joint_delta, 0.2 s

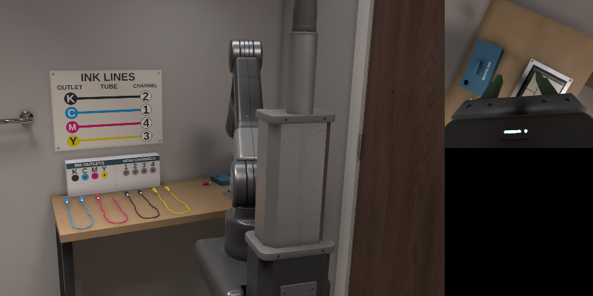R joints 13 51 78 -23 27 -125, 682 -247 92, 37 -27 -89, -74 -66 -11, 72. Torso joints 471. Base. Camera -938 379 569, 93 -28 -23, -28 -96 2

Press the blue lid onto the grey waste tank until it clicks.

R499503534417387479500 B500500500
